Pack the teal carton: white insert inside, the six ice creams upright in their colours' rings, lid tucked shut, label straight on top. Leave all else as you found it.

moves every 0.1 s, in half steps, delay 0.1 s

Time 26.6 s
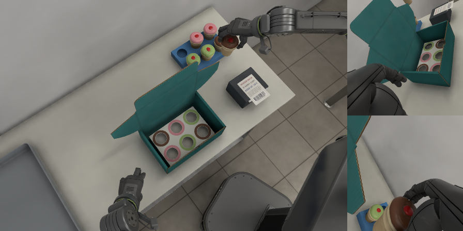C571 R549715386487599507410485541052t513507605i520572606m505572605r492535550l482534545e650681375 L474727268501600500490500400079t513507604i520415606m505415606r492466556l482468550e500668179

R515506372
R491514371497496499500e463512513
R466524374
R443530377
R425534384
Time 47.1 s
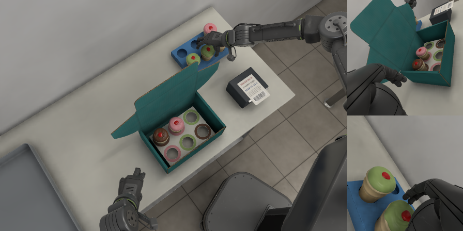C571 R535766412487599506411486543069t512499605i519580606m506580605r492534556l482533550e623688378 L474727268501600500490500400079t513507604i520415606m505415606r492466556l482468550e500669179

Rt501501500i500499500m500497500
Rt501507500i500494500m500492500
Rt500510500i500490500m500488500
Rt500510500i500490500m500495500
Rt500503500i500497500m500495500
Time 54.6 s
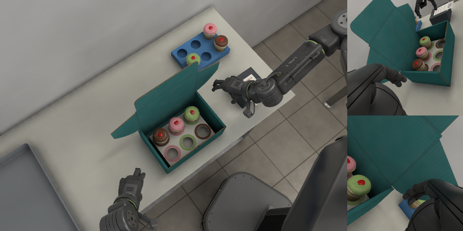C571 R548745355489599508422486561069t513499605i520581605m506580605r492534555l482533550e629684379 L474727268501600500490500400079t513507604i520415606m505415606r492466556l482468550e500669179

R549482631502538499500
R526486639500538500500
R509490643500538500500
R492492643500538500500
R482496642502538499500
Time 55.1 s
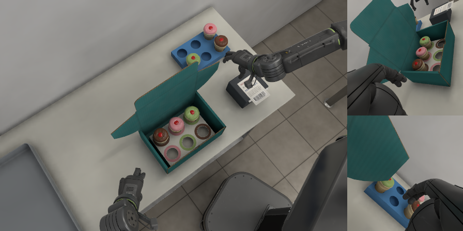C571 R555742382492599510441487579069t513499605i520581605m506580605r492534555l482533550e644681377 L474727268501600500490500400079t513507604i520415606m505415606r492466556l482468550e499668179

R472498642502538499500
R468504642503540501500e433500511
R463508638503538501500e420502510
R459514636503538501500e409502508
R455520634503538501500
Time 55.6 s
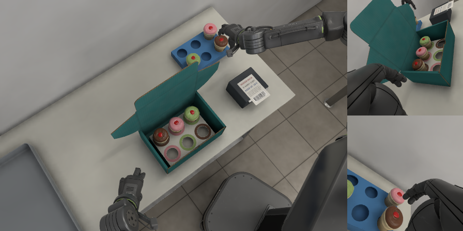C571 R550743410495599512463487592069t513499605i520581605m506580605r492534555l482533550e635680378 L474727268500600500490500400079t513507604i520415606m505415606r492466556l482468550e500668179

R453528631503538501500
R457538618503532501500
R462548598503522501500
R474556568503514501500
R483558543
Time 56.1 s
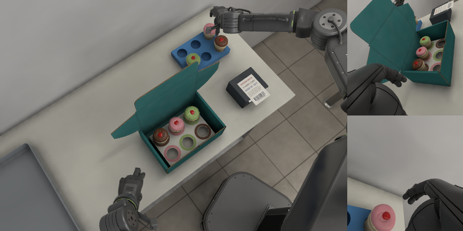C571 R541750434498599512484488598069t513499605i520581605m506580605r492534555l482533550e615684378 L474727268500600500490500400079t513507604i520415606m505415606r492466556l482468550e500669179

R492544520
hold
R500510500
hold
hold
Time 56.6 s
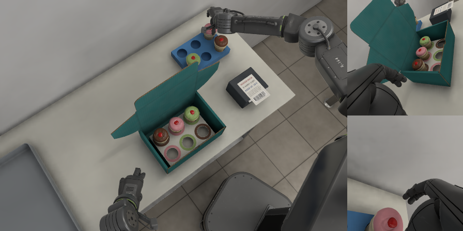C571 R540757439498599513486487598069t513499605i520581605m506580605r492534555l482533550e607689376 L474727268501600500490500400079t513507604i520415606m505415606r492466556l482468550e500669179

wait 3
R501498497
hold
hold
R502512496
R502524496
R502536496
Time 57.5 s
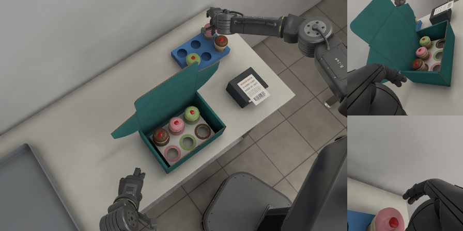C571 R539758438498599513486486598069t513499605i520581605m506580605r492534555l482533550e607690376 L474727268501600500490500400079t513507604i520415606m505415606r492466556l482468550e500669179

R502540499
R502540499
R502536499
R503526498
hold
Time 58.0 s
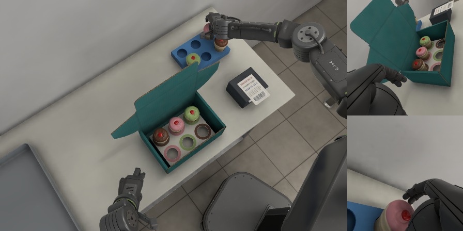C571 R539766438498599513486487598069t513499605i520581605m506580605r492534555l482533550e604694374 L474727268501600500490500400079t513507604i520415606m505415606r492466556l482468550e500669179

hold
Rt500501500i500498500m500497500
Rt500507500i500492500m500492500
Rt500511500i500488500m500488500
Rt500510500i500490500m500495500
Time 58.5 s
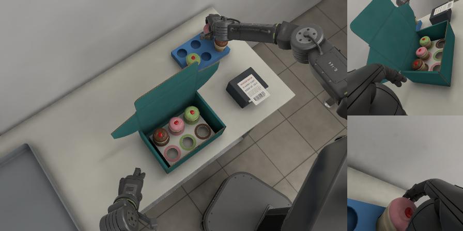C571 R539767438498599513486486598060t513503605i520575606m506575605r492534555l482533550e603695373 L474727268501600500490500400079t513507604i520415606m505415606r492466556l482468550e500669179

Rt500503500i500496500m500495500
Rt500501500i500500499m500498500
Rt500504500i500498500m500496499r500500498l500500498
Rt500505500m500498499
R502494499t500506499i500497500m500497499r500500497l500500498
